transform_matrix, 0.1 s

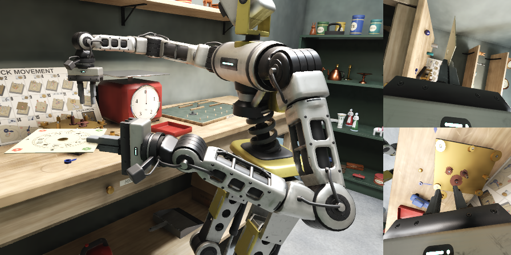R 520 -316 170, 0 0 -100, 95 -32 0, 29. L 486 171 170, 86 -50 0, 0 0 100, 1. Base. Camera 459 773 370, -29 -92 -27, -96 29 3
right matrix: 0.319 0.948 -0.004 0.520 0.948 -0.319 0.000 -0.316 -0.002 -0.004 -1.000 0.170; gripper: 0.029
left matrix: 0.504 -0.001 0.864 0.486 0.864 0.000 -0.504 0.171 0.000 1.000 0.000 0.170; gripper: 0.001
base: 0.000 0.000 0.000

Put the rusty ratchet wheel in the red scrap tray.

right matrix: 0.317 0.948 -0.002 0.539 0.948 -0.317 -0.001 -0.298 -0.001 -0.001 -1.000 0.168
left matrix: 0.504 -0.008 0.864 0.486 0.864 0.004 -0.504 0.171 0.001 1.000 0.009 0.171; gripper: 0.000
